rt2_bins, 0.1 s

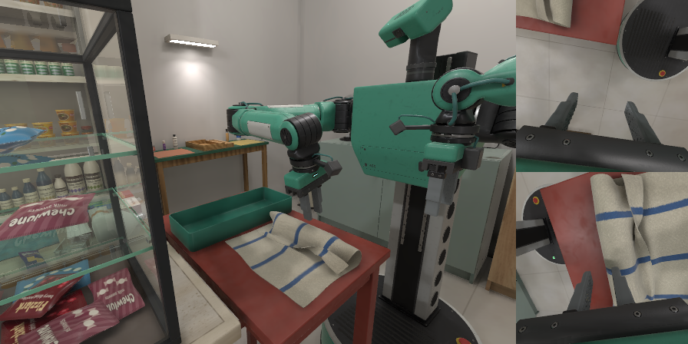R 474 -31 85, -21 0 -98, 98 4 -21, 29. L 368 198 151, 1 -1 -100, -100 -5 -1, 70. Camera 909 358 347, -55 -79 -26, -81 58 -3

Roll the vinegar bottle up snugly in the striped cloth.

0 127 128 123 128 128 128 188 128 128 128 128 128 128 93
